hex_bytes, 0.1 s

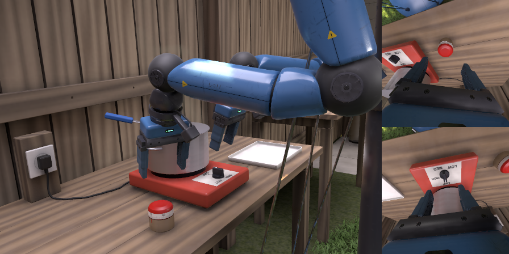R 73 262 910, -26 94 19, -61 -1 -79, 62. L -79 254 712, -14 95 28, -89 0 -45, 83. Base. Camera 423, -1 23 97, 100 6 0

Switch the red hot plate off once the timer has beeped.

7E280673580E7FE7F94DA8047FD7978008008001F0800800800
